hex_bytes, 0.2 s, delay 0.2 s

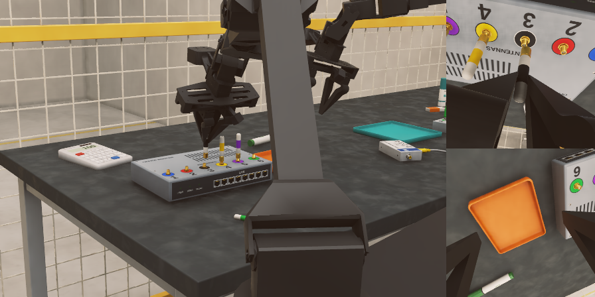R 182 229 1193, -32 94 7, -78 -22 -58, 66. L -27 267 1078, -24 87 43, -87 0 -49, 7. Camera 376, 0 26 97, 100 -2 0

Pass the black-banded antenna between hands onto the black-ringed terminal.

800800800800800800003800800800800800800FFF
